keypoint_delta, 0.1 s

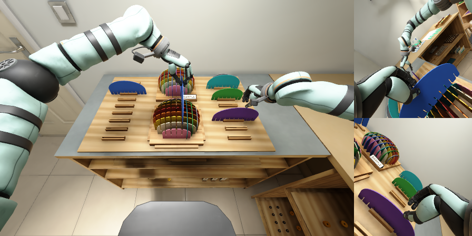R 289 381 385, 0 99 12, -1 -12 99, 15, tips 13 26 105, 17 53 105, 3 53 106. L 17 280 381, 14 99 -8, -98 15 12, 0, tips 15 -37 101, 19 -46 104, 5 -45 101. Base. Head 0 45. Camera 1370, 0 78 62, 100 0 0

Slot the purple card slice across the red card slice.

R501525500498500495498499504t500499500i500501500m500500500 L499513501500499499500499498t501486493i499508496m500506496 B500500500 E500500
